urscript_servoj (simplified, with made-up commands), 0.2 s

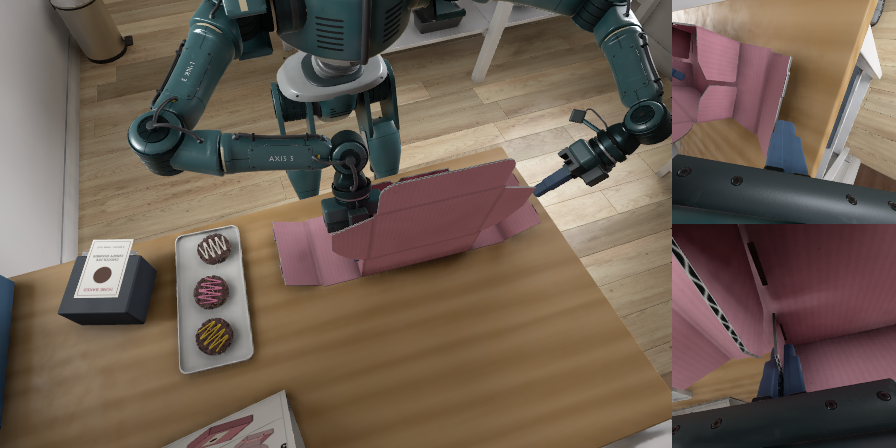R joints 81 37 -91 113 51 -82 83, 496 -120 38, 49 -4 -87, 6 100 -1, 2. L joints 75 64 -81 84 123 -75 11, 477 283 53, -4 -63 -78, 2 78 -63, 0. Torso joints 369. Base. Camera 796 -254 724, -48 14 -87, 29 96 -1
right: servoj([1.4068, 0.6442, -1.5970, 1.9727, 0.8950, -1.4372, 1.4473])
right: rq_move(250)
left: servoj([1.3062, 1.1142, -1.4220, 1.4731, 2.1386, -1.3116, 0.1915])
left: rq_move(255)
set_torso([0.369])
set_base([0.000, 0.000, 0.0000])

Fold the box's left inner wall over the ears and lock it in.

right: servoj([1.4050, 0.6390, -1.6023, 1.9650, 0.9026, -1.4404, 1.4396])
right: rq_move(255)
left: servoj([1.2567, 1.0889, -1.4235, 1.4831, 2.1323, -1.2504, 0.1847])
left: rq_move(254)
set_base([0.000, 0.000, 0.0003])
